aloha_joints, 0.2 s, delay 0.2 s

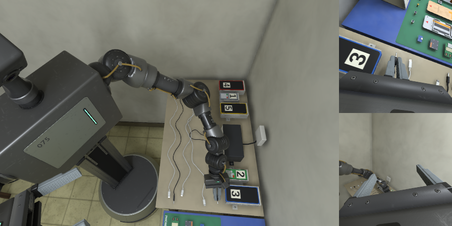R joints 100 51 -48 142 -42 -7 -71, 390 -67 746, 36 93 -7, 86 -30 41, 110. L joints 41 37 -68 74 -30 -9 51, 598 219 59, 44 -48 -76, -74 -67 0, 7. Torso joints 914. Base. Camera 569 10 1104, -37 36 -86, 78 62 -7
[0.717, 0.651, -1.194, 1.285, -0.519, -0.162, 0.887, 0.06, 1.741, 0.889, -0.833, 2.481, -0.739, -0.120, -1.243, 1.00, 0.914, 0.000, 0.000, 0.000]

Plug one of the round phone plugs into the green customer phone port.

[0.560, 0.770, -1.087, 1.631, -0.336, -0.546, 1.131, 0.00, 1.740, 0.890, -0.833, 2.480, -0.739, -0.120, -1.244, 1.00, 0.914, 0.000, 0.000, 0.000]
